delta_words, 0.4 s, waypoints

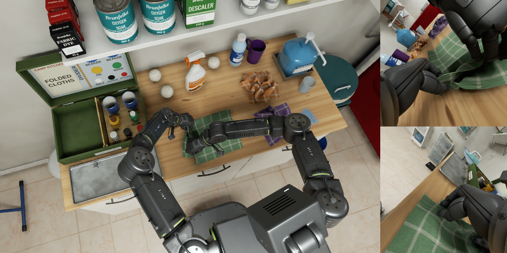R 27 1145 323, -1 100 0, -97 -1 -25, 0, tips 13 32 105, 18 42 106, 4 45 105, -11 40 103, -23 40 92. L -2 1146 443, 1 100 1, -95 1 -32, 0, tips 13 -32 105, 16 -44 106, 3 -43 105, -11 -39 103, -23 -39 92. Base. Camera 2077, 1 93 37, 100 -1 0

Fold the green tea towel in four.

R right 2 up 10 away 1 tipaway 0t503527487i497484492m500494497r500498499l500500500 L right 2 up 10 away 1t503472486i500516493m501507496r500501500l500500500 B500500500
